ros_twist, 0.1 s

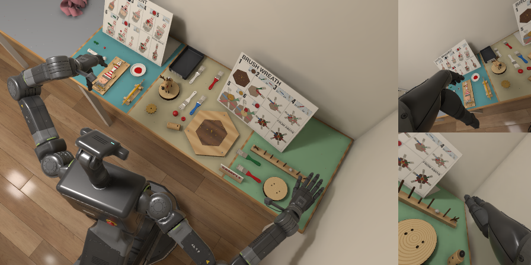R 341 -728 96, 40 -14 -91, 85 -30 42, 30, tips 55 104 75, 27 143 97, 5 153 102, -18 145 97, -40 123 85. L 416 200 372, 0 0 -100, -100 0 0, 96, tips 15 12 123, 21 -106 124, 4 -106 125, -13 -107 122, -28 -104 102. Base. Camera -53 -426 1419, 35 14 -93, 37 -93 0

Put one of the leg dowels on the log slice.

right_twist: {linear: {x: 0.039, y: 0.111, z: 0.064}, angular: {x: 0.09, y: 0.24, z: -0.22}}
right_gripper: {position: 0.030}
right_thumb: {thumb_x: 0.000, thumb_y: 0.000, thumb_z: 0.000}
right_index: {index_x: 0.000, index_y: 0.000, index_z: 0.000}
right_middle: {middle_x: 0.000, middle_y: 0.000, middle_z: 0.000}
right_ring: {ring_x: 0.000, ring_y: 0.000, ring_z: 0.000}
right_little: {little_x: 0.000, little_y: 0.000, little_z: 0.000}
left_twist: {linear: {x: 0.000, y: 0.000, z: 0.000}, angular: {x: 0.00, y: 0.00, z: 0.00}}
left_gripper: {position: 0.096}
left_thumb: {thumb_x: 0.000, thumb_y: 0.000, thumb_z: 0.000}
left_index: {index_x: 0.000, index_y: 0.000, index_z: 0.000}
left_middle: {middle_x: 0.000, middle_y: 0.000, middle_z: 0.000}
left_ring: {ring_x: 0.000, ring_y: 0.000, ring_z: 0.000}
left_little: {little_x: 0.000, little_y: 0.000, little_z: 0.000}
cmd_vel: {linear: {x: 0.000, y: 0.000}, angular: {z: 0.00}}
